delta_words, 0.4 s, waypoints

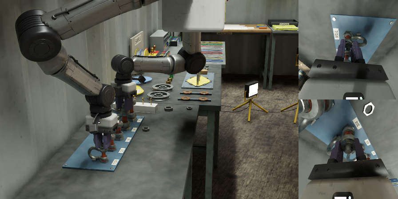R -111 490 1442, 0 100 0, 81 0 -59, 33. L -165 523 1154, 0 100 0, -95 0 31, 19. Base. Camera 597, -1 31 95, 100 2 0

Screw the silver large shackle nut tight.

R right 0 cw 1 open 16 L right 0 ccw 6 open 14 B500500500
